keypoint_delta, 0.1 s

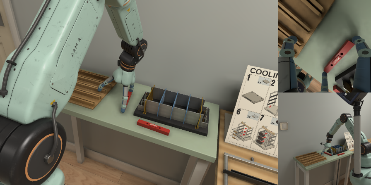R -49 526 723, -22 98 4, 96 22 -19, 142, tips 0 -85 145, 74 43 144, -75 43 144. Base. Camera 528, 5 57 82, 100 -8 0

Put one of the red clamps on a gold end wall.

R500500500505502499495500501t500507502i491494502m511494502
